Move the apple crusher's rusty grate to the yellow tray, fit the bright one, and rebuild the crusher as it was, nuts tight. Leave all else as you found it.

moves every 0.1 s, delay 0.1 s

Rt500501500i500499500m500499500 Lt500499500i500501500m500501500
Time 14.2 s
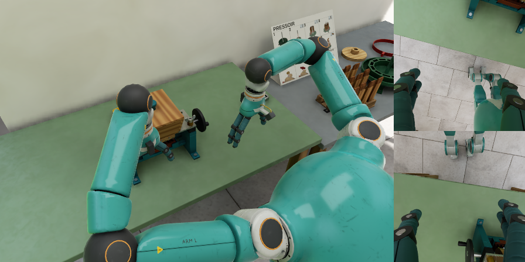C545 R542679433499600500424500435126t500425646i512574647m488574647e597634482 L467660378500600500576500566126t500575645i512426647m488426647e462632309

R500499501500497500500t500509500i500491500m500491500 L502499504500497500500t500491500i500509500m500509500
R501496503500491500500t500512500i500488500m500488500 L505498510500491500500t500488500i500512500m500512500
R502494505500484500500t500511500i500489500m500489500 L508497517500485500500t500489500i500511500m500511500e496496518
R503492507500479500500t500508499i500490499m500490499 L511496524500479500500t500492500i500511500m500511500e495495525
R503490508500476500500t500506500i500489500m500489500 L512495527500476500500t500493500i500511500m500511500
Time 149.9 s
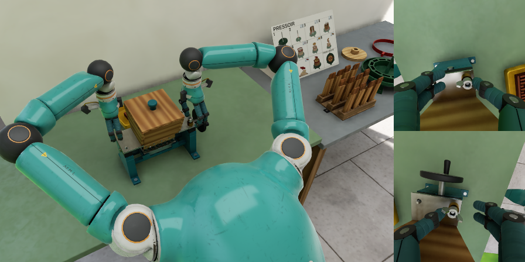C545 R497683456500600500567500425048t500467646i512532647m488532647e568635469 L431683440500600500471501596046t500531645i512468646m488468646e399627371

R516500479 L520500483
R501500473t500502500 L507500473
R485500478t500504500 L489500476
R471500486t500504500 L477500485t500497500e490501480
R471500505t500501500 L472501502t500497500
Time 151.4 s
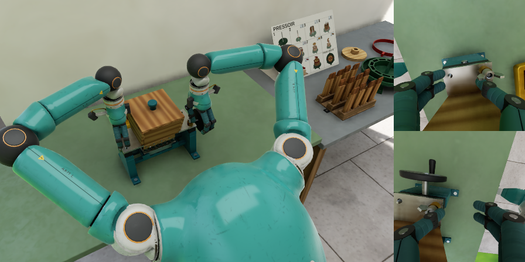C545 R500683447500600500566500425047t500468645i512532647m488532647e571634469 L436683431500600500471500596051t500536646i512468646m488468646e398626368

R481501521e488501501 L476501516t500497499
R499501527t500497501e506503501 L492501527
R516501524t500496501 L508501527t500502500
R525501509 L522500515t500504501
R526500494t500498500 L528500502
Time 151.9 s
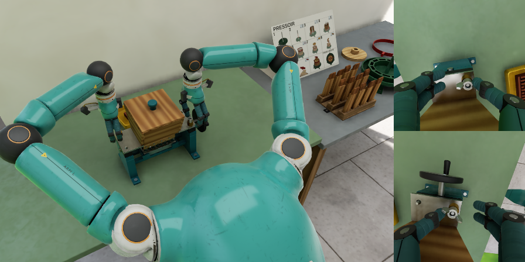C545 R498683456500600500567500425048t500466646i512532647m488532647e569634469 L431684440500600499471501596046t500531644i512468646m488468646e399627371

R517500491 L519500497t500503501
L508499498
R501500499t500503500 Lt500498500
Rt500504500 Lt500497500
R500500499t500505500 L500500499
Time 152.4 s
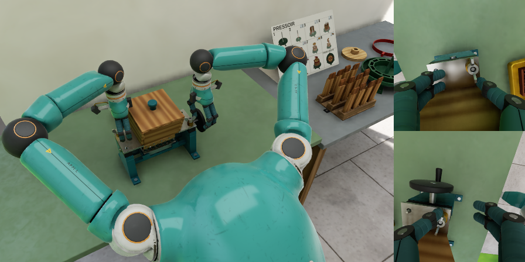C545 R503684454500600500567500425051t500463646i512532647m488532647e576635468 L438684440500600500471500596051t500537646i512468646m488468646e402626374

R500500494t500505499 L502501495t500496500
R501499489t500506499 L503501490
R500499487 L503500488t500495499
R498499487t500506499 L501500488t500495499
R496500488 L499500489
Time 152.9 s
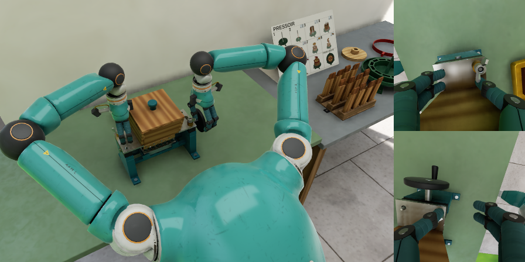C545 R504684450500600500566500425050t500465646i512532647m488532647e575634468 L439684436500600500471500596050t500536646i512468646m488468646e401626372

R494499489t500507499 L498500489t500495499
R493499490 L496500490t500494499
R492499491 L495500492t500492499
R493499492t500507499 L496500494t500491499
Lt500490499
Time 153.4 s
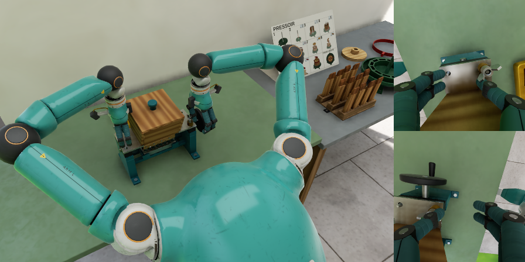C545 R503684448501600500565500424049t500466646i512532647m488532647e573634468 L438684433500600500472500596052t500538646i512468646m488468646e399626369

Lt500489499
Rt500507498 Lt500488498
Lt500487498
Lt500487498
L495500494t500486498
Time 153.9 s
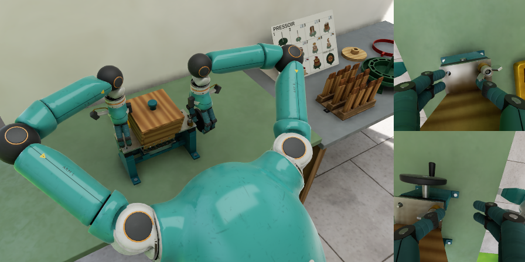C545 R502684448500600500564500423048t500467645i512532647m488532647e572634468 L438684434500600500472500596052t500537646i512468646m488468646e399626368

Rt500506499 L494500492
L493501491t500486497
Lt500485497
hold
Lt500484497
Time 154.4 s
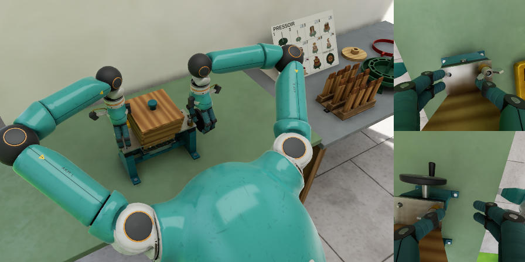C545 R502684448500600500564500424047t500467645i512532647m488532647e572634468 L438684433501600501473499596050t500536646i512468646m488468646e398626368

Rt500506500
R496499493t500499500i500506500m500506500 L496500495t500490497i500494500m500493500
R500499497t500498500 L500500499t500491497
R503498502t500497500 L503500503
R504498507t500497500i500503500 L504498507t500493498
R504496509t500497500 L503496509t500497499
R503494507t500497500e504495497 L501494507t500503501
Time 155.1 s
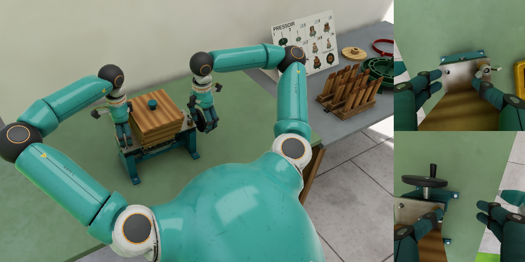C545 R504683450500600500566500425056t500464645i512537647m488537647e575635468 L439683435500600500471500596049t500528643i512463646m488462646e400626370

R501490502t500498500 L500490502t500509502e504493500
R500484500t500498500 L500484500t500509502
R503479502 L498480495t500507501
R510474508 L490477484
R518470515 L483475473
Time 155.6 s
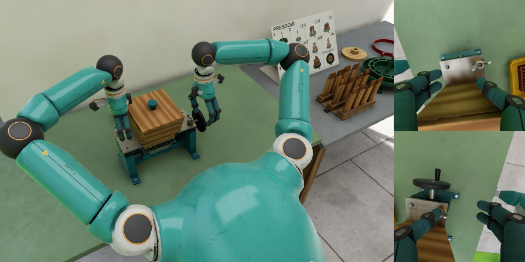C545 R505676451500600500567500425059t500461645i512538647m488538647e577631467 L439677435500600500471500596058t500537645i512462646m488462646e402623371

R523471518 L480478466
R523476518 L479482463
R519482515 L478483462
R512489510 L480485466
R505495504 L484488474
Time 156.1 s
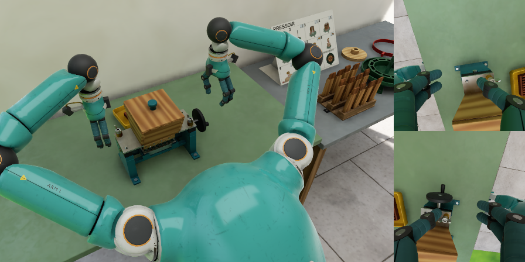C545 R516662460499600499567500426060t500461645i512538647m488538647e586630464 L428665417500600500471500596059t500539645i512462646m488462646e395623352

L490492484
L496497493
hold
hold
hold
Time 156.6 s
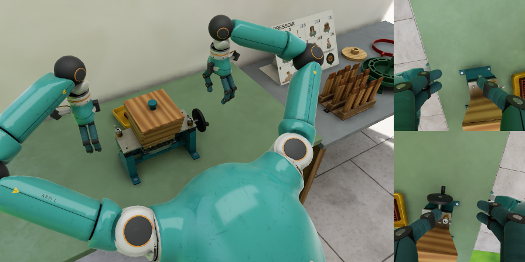C545 R517661461500600500567500425060t500461645i512538647m488538647e586630464 L424662409500600500471500596059t500539645i512462646m488462646e392624344

hold
hold
hold
hold
hold
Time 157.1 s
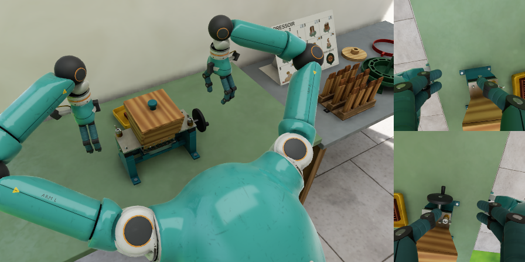C545 R517661461500600500567500425060t500461645i512538647m488538647e586630464 L424662409500600500471500596059t500539645i512462646m488462646e393624344

done
